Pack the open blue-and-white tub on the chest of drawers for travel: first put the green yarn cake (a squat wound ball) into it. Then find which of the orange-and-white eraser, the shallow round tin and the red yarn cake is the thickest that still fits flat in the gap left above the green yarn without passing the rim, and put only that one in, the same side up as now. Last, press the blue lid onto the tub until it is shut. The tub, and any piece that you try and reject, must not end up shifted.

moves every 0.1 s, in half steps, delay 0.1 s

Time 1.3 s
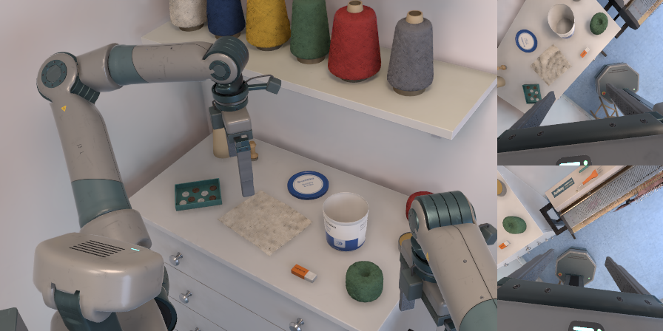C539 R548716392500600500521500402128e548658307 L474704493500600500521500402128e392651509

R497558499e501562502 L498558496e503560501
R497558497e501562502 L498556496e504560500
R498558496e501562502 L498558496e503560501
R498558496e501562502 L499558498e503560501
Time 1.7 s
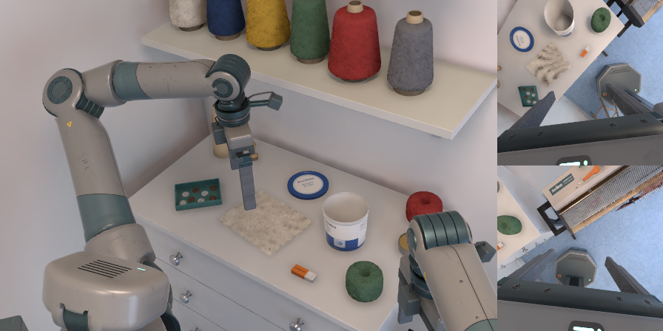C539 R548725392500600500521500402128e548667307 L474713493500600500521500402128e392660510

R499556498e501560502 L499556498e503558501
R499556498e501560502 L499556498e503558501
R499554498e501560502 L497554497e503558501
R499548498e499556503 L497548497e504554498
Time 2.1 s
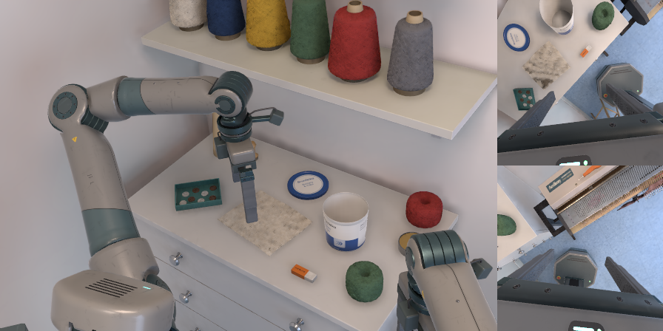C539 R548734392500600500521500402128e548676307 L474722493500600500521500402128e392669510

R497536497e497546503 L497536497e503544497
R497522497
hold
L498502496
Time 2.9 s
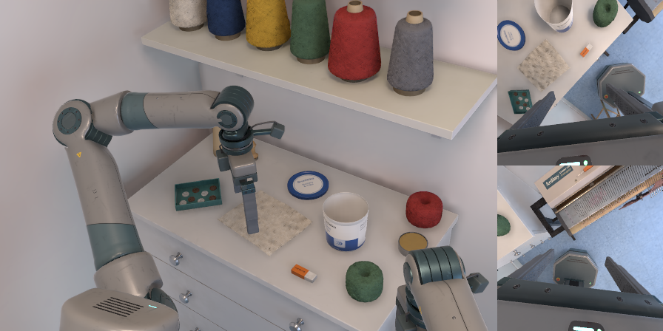C539 R548741392500600500521500402128e547684307 L474729492500600500522500402128e392676509

L574534475501476497500
L598542470501470497500
L611550464500466496500
L619552463500462496500
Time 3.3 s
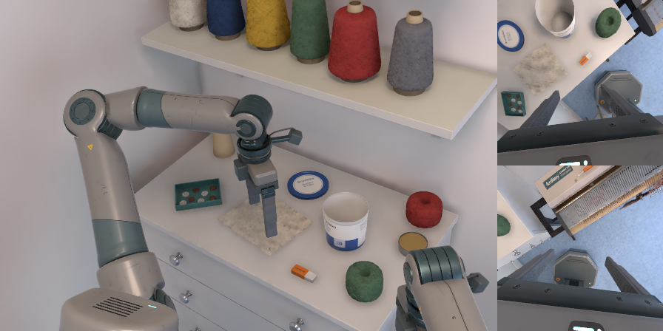C539 R548741392500600500521500402128e547684308 L485734489500600500533500406103e400670507

L621554462502462495500
L623556462502462495500
L625556461502462495500e639474481
L625556461502462495500e641500495
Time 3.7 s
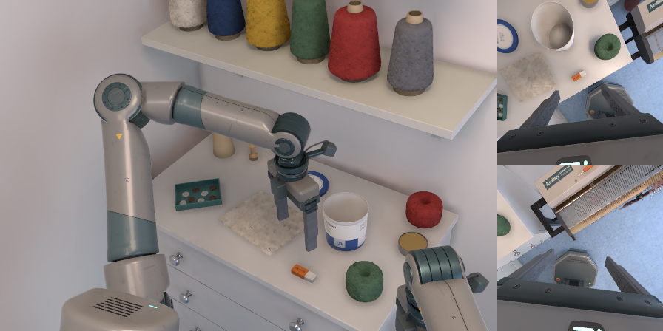C539 R548741392500600500521500402128e547684308 L504743484501600502551501414103e419660503

L623556463502460495500e642518501
L623556463500462494500e639534507
L619558463501462493500e636544508
L611560464500464496500e629552507
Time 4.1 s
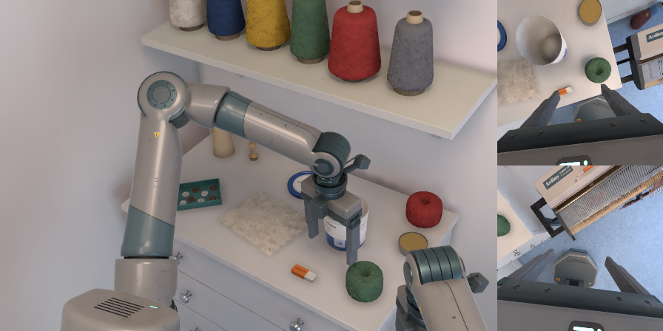C539 R548741392500600500521500402128e547684308 L522752479502600503567501426103e440660501

L590558471500470496500e607554507
L567552478500478496500e582544505
L539536486
hold
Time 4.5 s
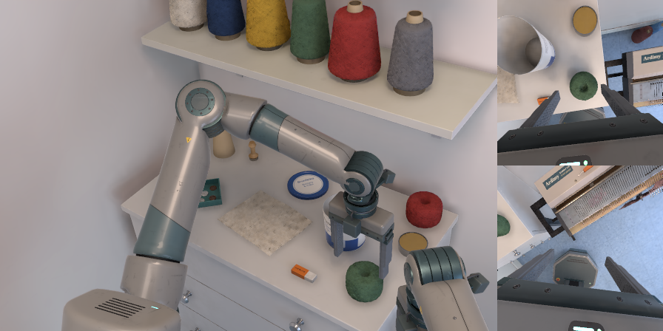C539 R548742392500600500521500402128e547684308 L536761475502600504578501437103e458667502

hold
hold
hold
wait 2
L498496496
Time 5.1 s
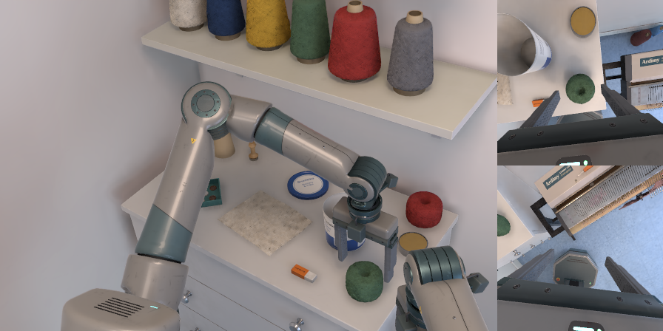C539 R548741392500600500521500402128e547684308 L538762474503600504579500438103e460669503

L498494496
hold
hold
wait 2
L497516499
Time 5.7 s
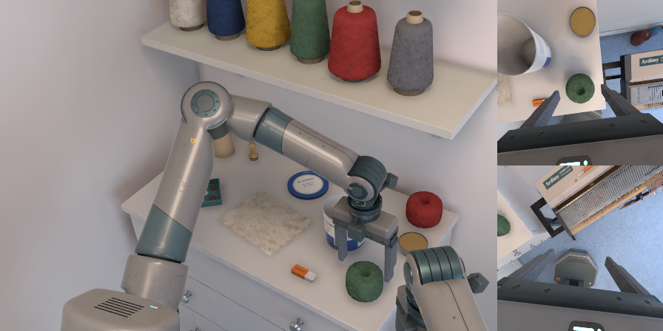C539 R548741392500600500521500402128e547684308 L538762474503600504579500438103e460669503

L498534501
L498554501
L498564501
L497562499
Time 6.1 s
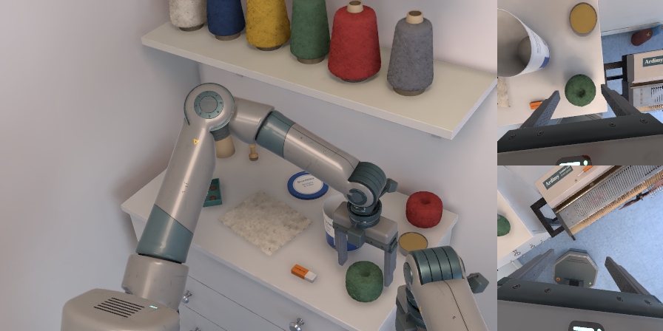C539 R548741392500600500521500402128e547684308 L538767474503600504579500438103e461670503

L497552499
L499534498
hold
hold
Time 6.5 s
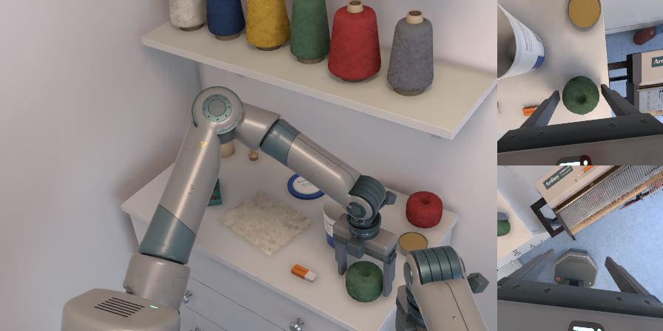C539 R548741392500600500521500402128e547684308 L538775475503600504579500438103e464673504

hold
hold
L499498498500500500460
L499498498500500500460
L499498498500500500460
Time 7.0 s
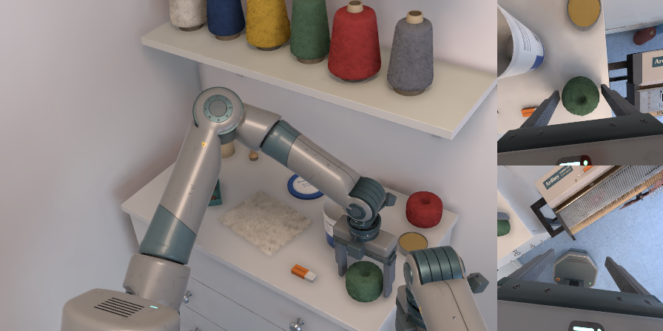C539 R548741392500600500521500402128e547684308 L538776475503600504579500438095e465673504

L497498497500500500490
L497498497500500500493
hold
hold
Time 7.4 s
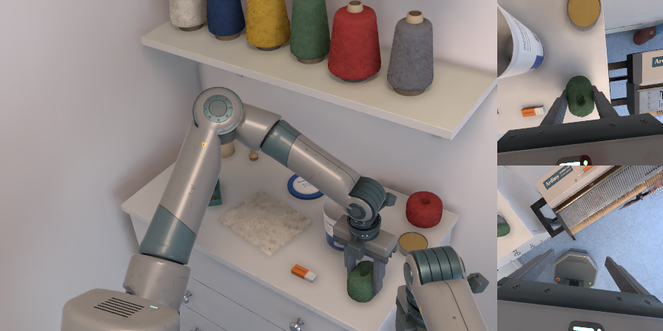C539 R548741392500600500521500402128e547684308 L538776474503600504579500438051e465673504

hold
L499498498
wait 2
L497472503
L498442510502500499500
L497404523503500497500
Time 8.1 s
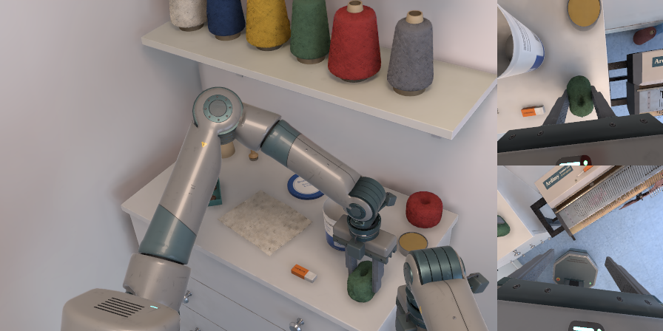C539 R548741392500600500521500402128e547684308 L538775475503600504579500438049e464673504

L493378535507500495500
L492364547507500495500
L488364555507500495500
L490380563507500495500
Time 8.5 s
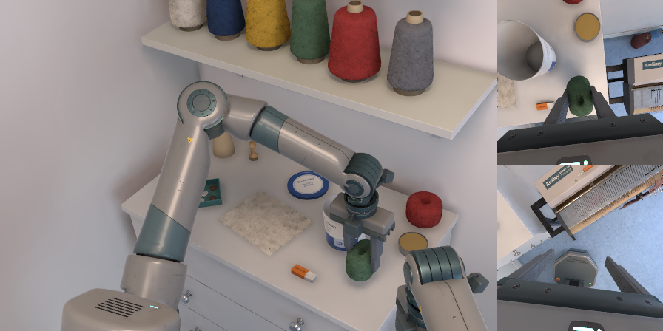C539 R548741392500600500521500402128e547684308 L537760479505600506579500438049e457668504

L488402570507498497500
L487430588507500497500
L485454608507500497500
L484480626508500494500e460538539
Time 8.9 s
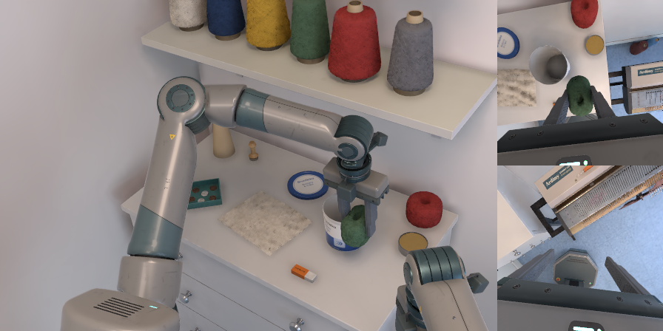C539 R548741392500600500521500402128e547684308 L536744490508599509579500438049e448666504

L483498635508500494500
L485514619507500495500
L487522594507500497500
L492518558
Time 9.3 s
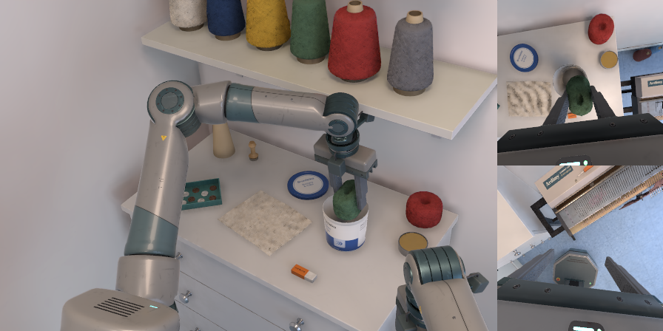C539 R548741392500600500521500402128e547684308 L534742509510599512579499438049e442672510

hold
hold
L499498503
hold
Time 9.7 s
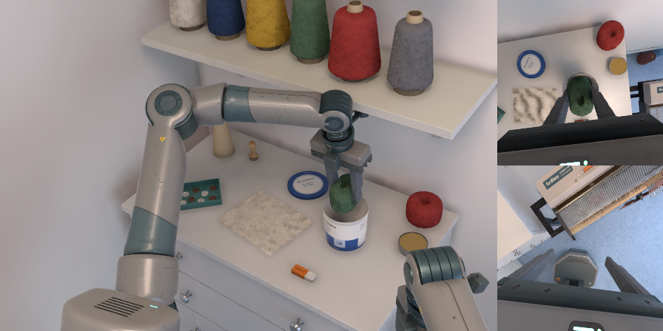C539 R548741392500600500521500402128e547684307 L533745517511598514579500438049e440675513

hold
hold
hold
L498520496
L499544498499500498500
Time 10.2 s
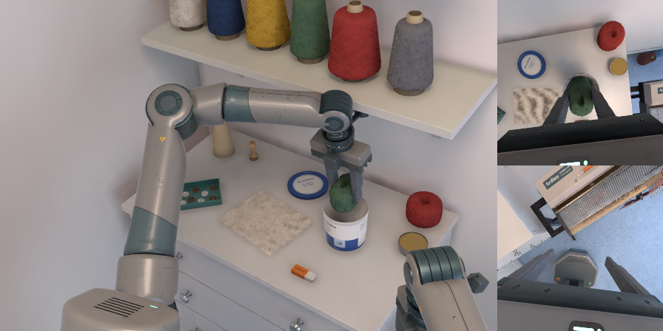C539 R548741392500600500521500402128e547684308 L533745517511598515579500438049e440675513

L499570498496500502500
L500584500493500503500
L497584497489500509500
L496580495484500513500
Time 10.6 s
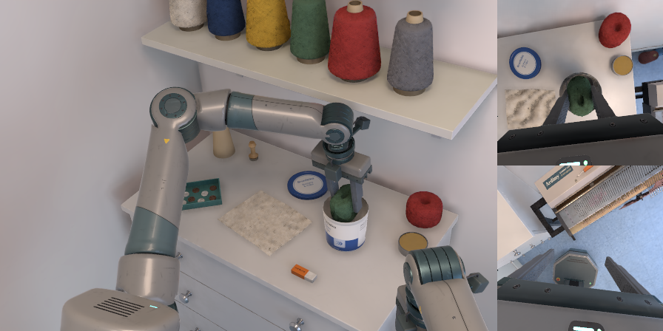C539 R548741392500600500521500402128e547684308 L533755517510599513579500438049e441678514

L495576493483500511500
L496574495487500510500
L497568497
L497558497
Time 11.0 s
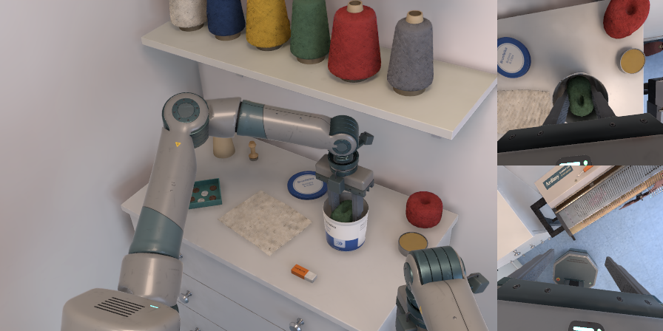C539 R548741392500600500521500402128e547684308 L533767517504600505579500438049e446683516

L498538496
hold
hold
hold
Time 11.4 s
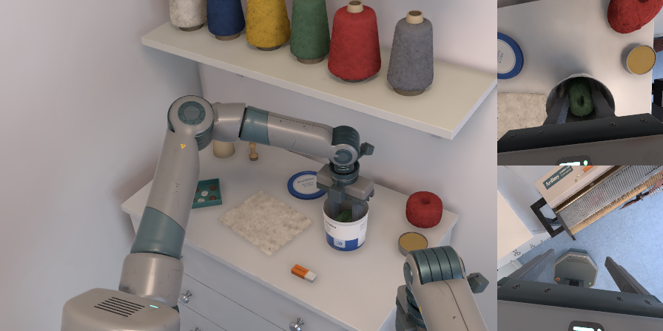C539 R548741392500600500521500402128e547684307 L533774517503600504579500438049e448685517

hold
L499496498500500500508
hold
hold
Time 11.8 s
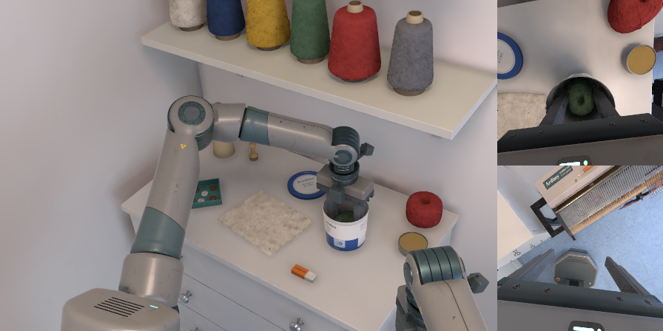C539 R548741392500600500521500402128e547684307 L533774517503600504579500438057e448686517

hold
L497494497
L497480497
L497462497502500499500
L499444498505500496500
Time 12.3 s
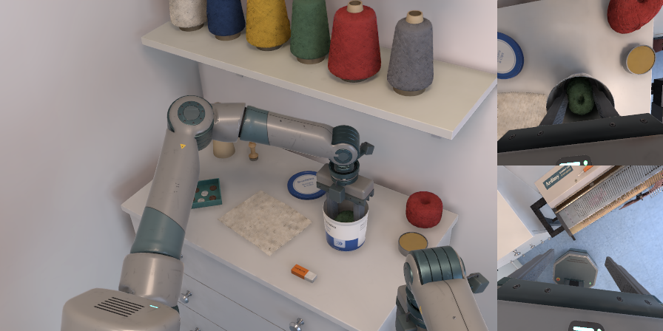C539 R548741392500600500521500402128e547684308 L533773517503600504579500438057e448685517

L499430498508500492500
L499418498513500490500
L499410498516500487500
L497410499515500489500
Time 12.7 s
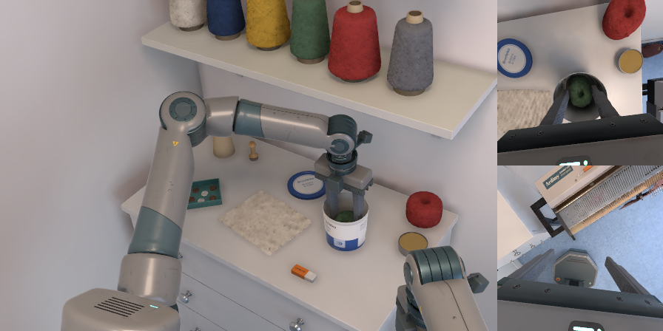C539 R548741392500600500521500402128e547684308 L533763517507599508579500438057e445682516

L497420499511500491500
L497444499
hold
hold
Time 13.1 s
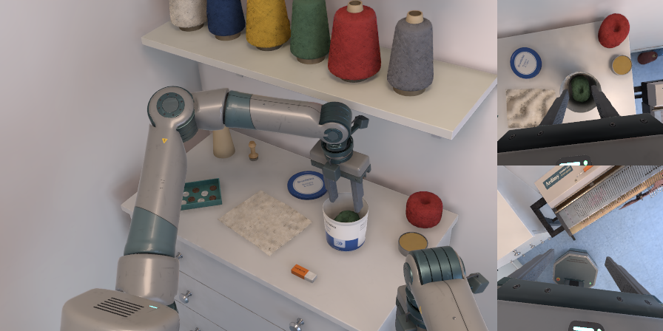C539 R548741392500600500521500402128e547684308 L533752517511598514579500438057e440677514

hold
hold
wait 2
L520488490506500498531
L544480481508502494500
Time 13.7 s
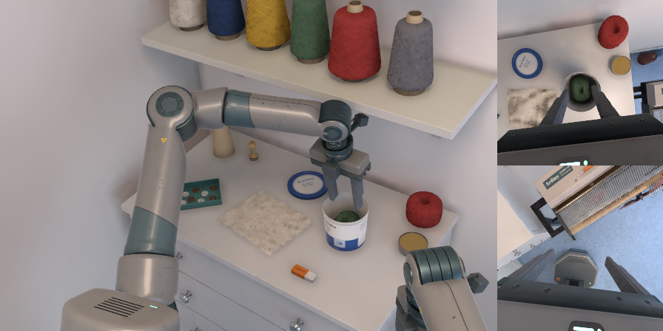C539 R548741392500600500521500402128e547684308 L533751517511598514579500438057e440676514

L578472469511504491500e567472468
L603470461515504489500e584470458
L616478456514504487500e599472452
L620488454514506487500e602478448
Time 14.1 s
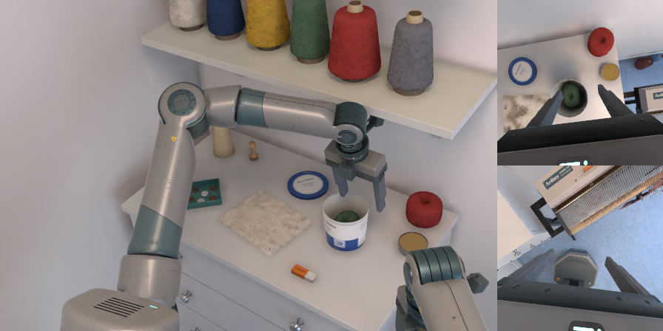C539 R548741392500600500521500402128e547684307 L544747513515597520578500437088e447672510

L606504458512504488500e593498463
L589520465e584518478
L570546471503500497500e575532488
L557570476496498502500
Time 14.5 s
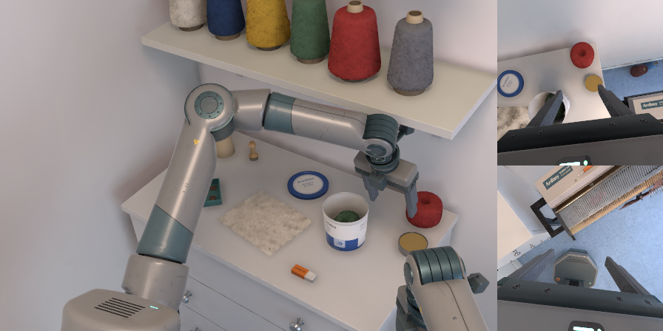C539 R548741392500600500521500402128e547684308 L560748507520595525577501436088e461670503

L550590479488496507500
L546598485480494515500
L537592489478496516500
L527576493482496514500
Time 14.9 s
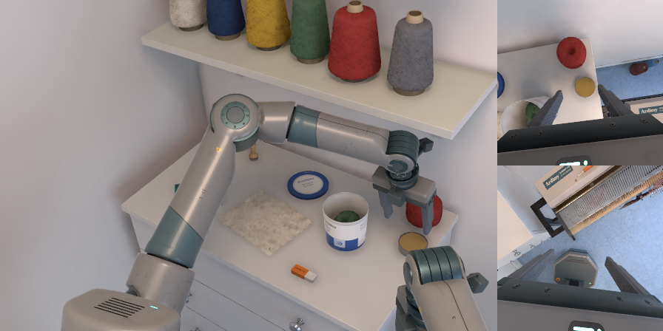C539 R548741392500600500521500402128e547684308 L568762504515597520578501438088e473677502

L514550496488498507500
L506524498
hold
hold
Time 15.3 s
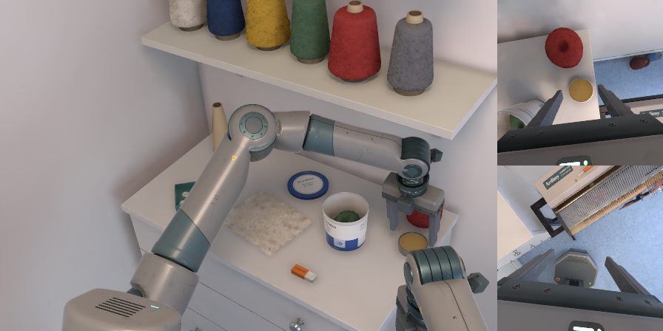C539 R548741392500600500521500402128e547684308 L571770504510599513579500438088e481683501

hold
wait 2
L498510496
L500524496
L500534496
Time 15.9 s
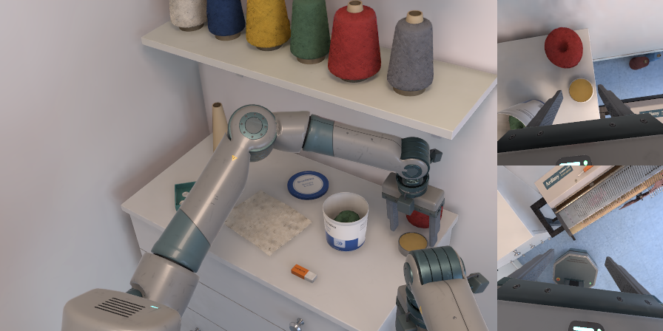C539 R548741392500600500521500402128e547684308 L571770504511599513579500438088e481684501

L501536497
L499524498
hold
hold
